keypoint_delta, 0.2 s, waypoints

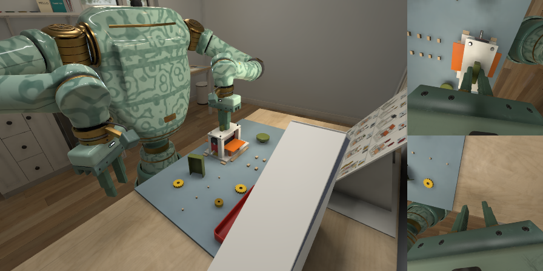R -213 290 320, 0 100 0, -21 0 -98, 31. L 57 326 651, 0 100 0, -74 0 67, 13. Base. Camera 450, -3 49 87, 100 7 0

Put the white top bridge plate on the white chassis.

R500500500 L500504500510500491491500508 B500500500
